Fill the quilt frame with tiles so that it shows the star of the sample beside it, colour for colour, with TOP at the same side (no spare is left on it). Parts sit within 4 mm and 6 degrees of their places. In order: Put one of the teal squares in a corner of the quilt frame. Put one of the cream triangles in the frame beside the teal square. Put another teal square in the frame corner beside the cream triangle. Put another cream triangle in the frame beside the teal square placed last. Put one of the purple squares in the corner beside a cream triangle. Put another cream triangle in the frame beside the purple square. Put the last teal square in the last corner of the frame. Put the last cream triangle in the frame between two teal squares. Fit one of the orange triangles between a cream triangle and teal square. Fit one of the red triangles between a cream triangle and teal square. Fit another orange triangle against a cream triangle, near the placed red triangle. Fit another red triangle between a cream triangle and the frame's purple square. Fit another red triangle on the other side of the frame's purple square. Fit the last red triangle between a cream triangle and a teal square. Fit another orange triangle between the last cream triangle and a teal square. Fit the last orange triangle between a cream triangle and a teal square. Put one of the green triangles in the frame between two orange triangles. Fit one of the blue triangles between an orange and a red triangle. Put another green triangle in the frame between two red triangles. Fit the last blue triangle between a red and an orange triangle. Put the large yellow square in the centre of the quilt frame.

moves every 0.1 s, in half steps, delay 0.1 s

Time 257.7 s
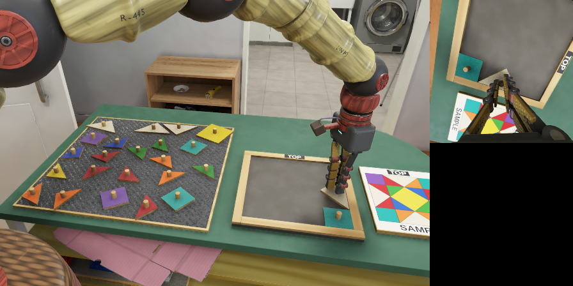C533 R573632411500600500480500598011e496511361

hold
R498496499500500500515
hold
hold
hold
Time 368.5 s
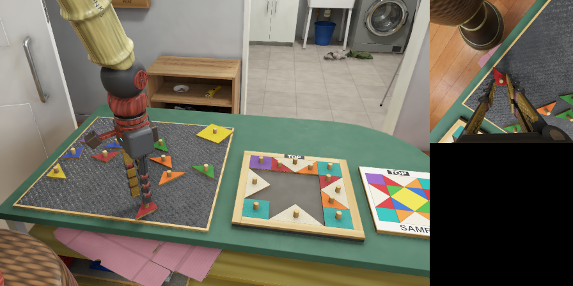C533 R458627399500600500446500584026e435466355

R501526498
R501528498
R501522498
hold
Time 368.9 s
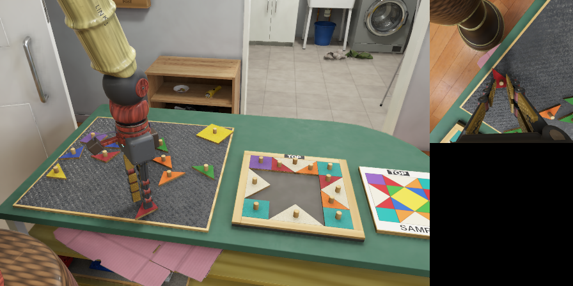C533 R458632399500600500446500584026e437469358

R500500496
hold
R499498497
hold
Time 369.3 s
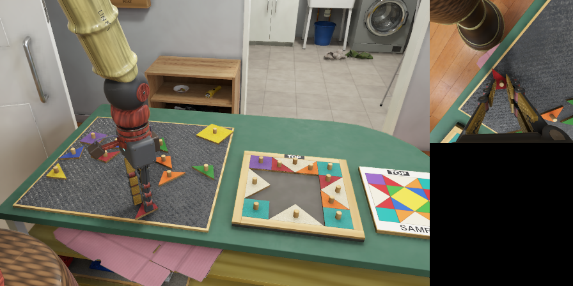C533 R458633399500600500446500584026e437470359

hold
hold
R501498498
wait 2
R501496498
hold
R501496498500500500483
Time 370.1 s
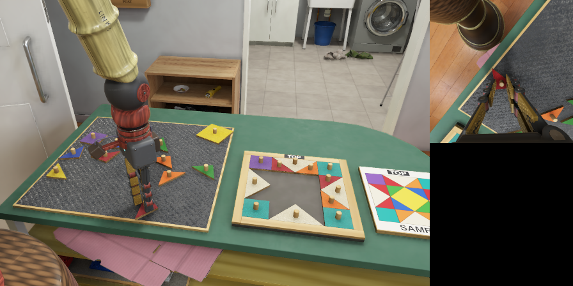C533 R458633399500600500446500584026e437470359

hold
hold
hold
hold
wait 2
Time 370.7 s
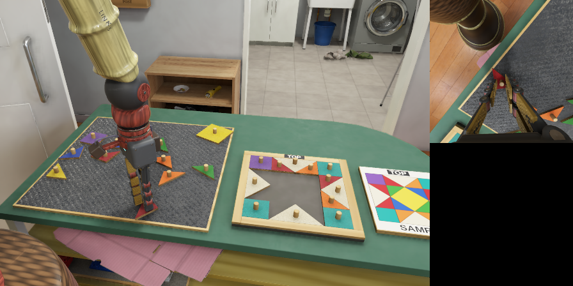C533 R458633399500600500446500584018e437470359

hold
R498488499
R498472499502500501497
R506456501502498501500
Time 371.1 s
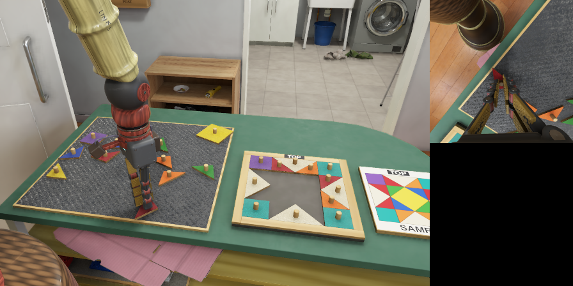C533 R458633399500600500446500584010e437470359

R518446503500494500500
R539450515500488500500
R567462527500480500500
R592480535500474500500
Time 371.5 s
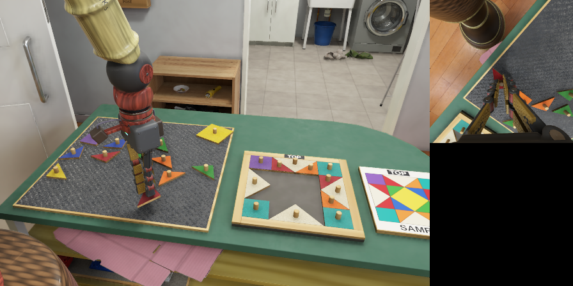C533 R462623400500600501442500582010e436465353

R608490542500470500500
R613496542498468499500
R614498543501466498500
R613498542501466498500
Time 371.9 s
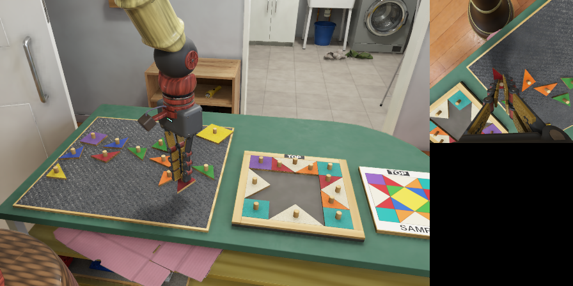C533 R483621409499600500426499568010e446469357

R613498542501466498500
R614504544501466498500
R614510544501466498500
R608512542502468496500
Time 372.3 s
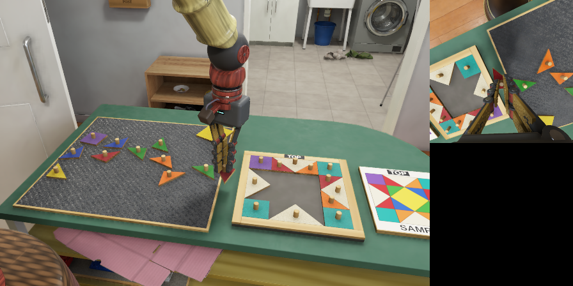C533 R508621418499600500412499547010e460478363

R597510537502470496500
R573508527502478496500
R543504516501486498500
R518500508
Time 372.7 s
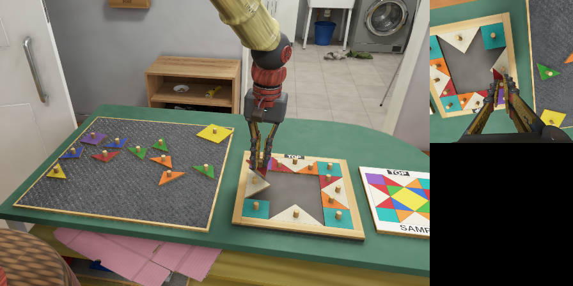C533 R529624426499600499404499528010e471489368

R504498502501498498500
hold
R496496498501500498500
hold
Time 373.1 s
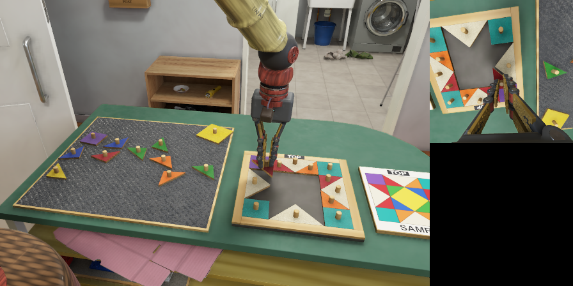C533 R532625427499600500403499525010e473491369

R498504499501498498500
R498518499501492498500
R498526499500492500500
R498524499
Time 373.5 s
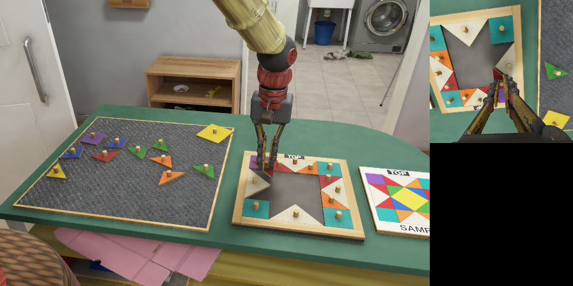C533 R532627428500600500403500523010e473492369

R496516498
R494508498
R494504499
R492500503
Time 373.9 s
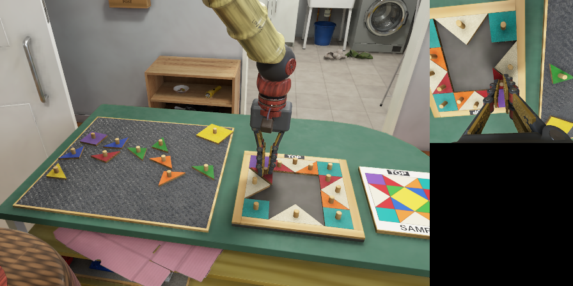C533 R531631428500600500402500521010e474495371

R492500503
hold
hold
R498496499
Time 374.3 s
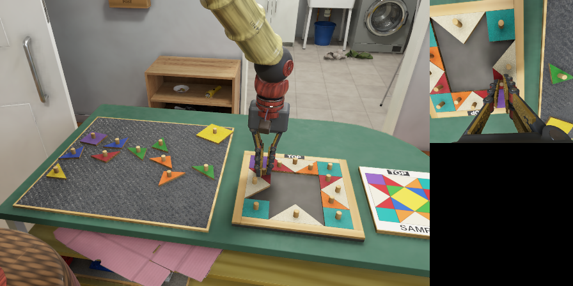C533 R530632428500600500402500521010e474495371

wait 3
R496496498
hold
R494494498
hold
hold
R496496498
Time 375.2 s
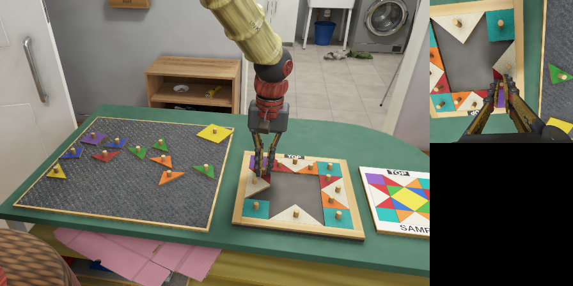C533 R530632428500600500402500521010e473495371

R496496498502498501517
hold
R496496498500500500500
hold
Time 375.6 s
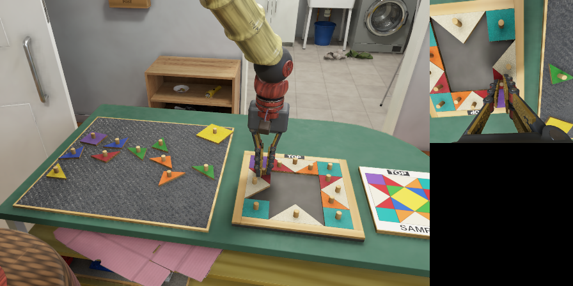C533 R530632428500600500402500521011e474495371

hold
hold
R499494497
R499482497
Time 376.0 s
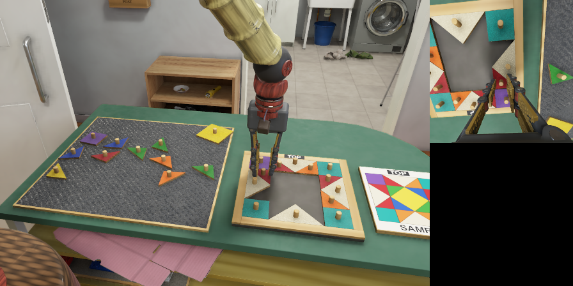C533 R530632428500600500402500521027e473495371

R496470498
R484458502
R467458506500502500500
R437464510500506500500
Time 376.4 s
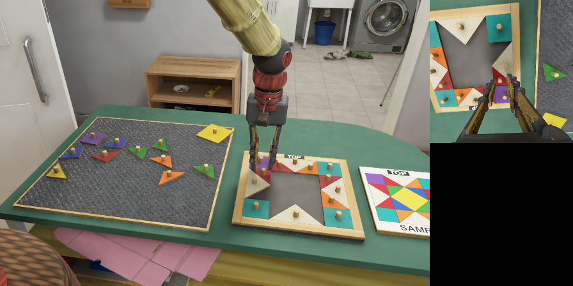C533 R528626429500600500402500521027e472492370

R409474515500508500500
R384486522500510500500
R372494524499512502500
R368496524499512502500
